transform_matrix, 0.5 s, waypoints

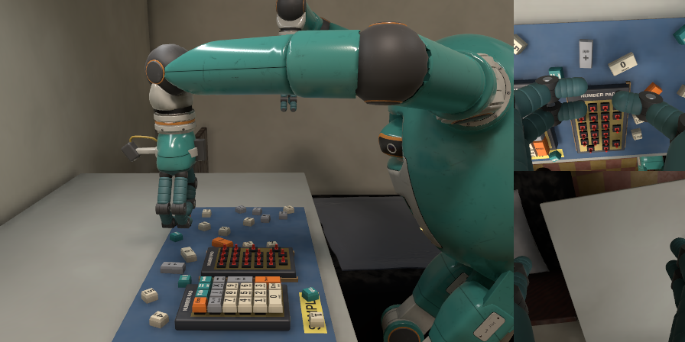R 392 -133 221, 0 0 -100, 0 100 0, 126, tips 0 -75 146, 12 74 147, -12 74 147. L 533 400 90, -2 -5 -100, 1 -100 5, 20, tips 0 20 129, 12 -18 130, -12 -18 130. Camera 337 1071 349, 11 -96 -25, -99 -12 -1
right matrix: -1.000 0.002 0.001 0.392 0.002 1.000 0.001 -0.133 -0.001 0.001 -1.000 0.221; gripper: 0.126; thumb: 0.000 -0.075 0.146; index: 0.012 0.074 0.147; middle: -0.012 0.074 0.147
left matrix: 1.000 0.007 -0.017 0.533 0.006 -0.999 -0.046 0.400 -0.018 0.046 -0.999 0.090; gripper: 0.020; thumb: 0.000 0.020 0.129; index: 0.012 -0.018 0.130; middle: -0.012 -0.018 0.130

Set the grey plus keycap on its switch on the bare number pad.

right matrix: -1.000 0.002 0.000 0.392 0.002 1.000 0.001 -0.133 0.000 0.001 -1.000 0.221
left matrix: 1.000 -0.006 -0.009 0.543 -0.006 -1.000 0.004 0.413 -0.009 -0.004 -1.000 0.082; thumb: 0.000 0.019 0.129; index: 0.012 -0.018 0.131; middle: -0.012 -0.018 0.131
